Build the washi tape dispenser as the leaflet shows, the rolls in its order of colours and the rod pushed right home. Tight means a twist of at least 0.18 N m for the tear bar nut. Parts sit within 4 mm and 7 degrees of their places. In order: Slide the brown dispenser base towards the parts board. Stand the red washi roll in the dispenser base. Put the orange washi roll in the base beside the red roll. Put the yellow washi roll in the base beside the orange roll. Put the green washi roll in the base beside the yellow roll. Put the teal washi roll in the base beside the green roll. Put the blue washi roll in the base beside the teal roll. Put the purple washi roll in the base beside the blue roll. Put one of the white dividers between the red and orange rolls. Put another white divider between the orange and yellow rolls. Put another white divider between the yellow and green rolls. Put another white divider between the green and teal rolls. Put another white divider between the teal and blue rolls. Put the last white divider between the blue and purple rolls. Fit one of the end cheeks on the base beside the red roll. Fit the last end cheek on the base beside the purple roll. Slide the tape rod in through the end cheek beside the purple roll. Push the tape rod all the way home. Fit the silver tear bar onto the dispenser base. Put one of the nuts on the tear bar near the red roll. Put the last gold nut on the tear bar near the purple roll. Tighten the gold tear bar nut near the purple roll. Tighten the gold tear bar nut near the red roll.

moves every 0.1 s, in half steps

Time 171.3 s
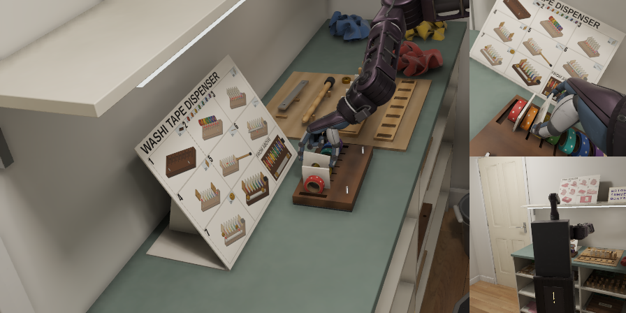C532 R524676516477594476408487538037t513507605i513574605m506538553r491534548l482534543e585618576

R509502496
R509502496
R509500496
R507500496e499494498
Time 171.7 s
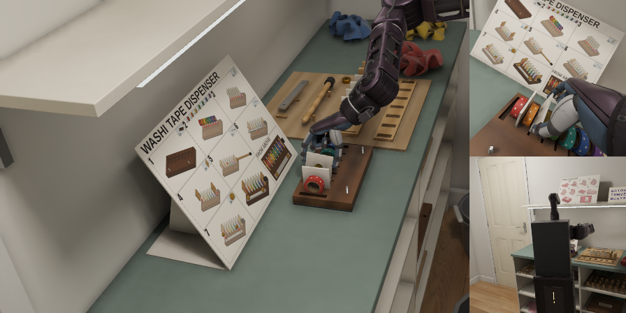C532 R525677516477594476408487538037t513507605i513574605m506538553r491534548l482534543e585619576

R505500495
R506500493
R504502493503500495500
R500502494503500488500
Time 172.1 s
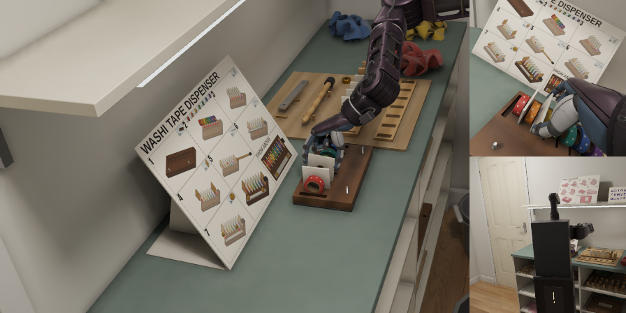C532 R526677515480595478408489538037t513507605i513574605m506538553r491534548l482534543e584618575

R495504497502502486500
R494504499500502485500
R494504499497500487500
R496506499
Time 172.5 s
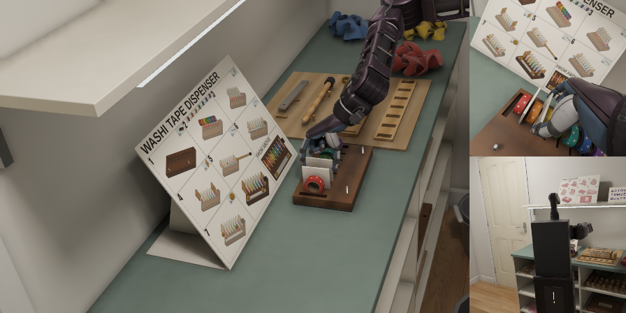C532 R525678515488597477408498538037t513507605i513574605m506538553r491534548l482534543e584617573

R500508500499500498500
R502508500
hold
hold
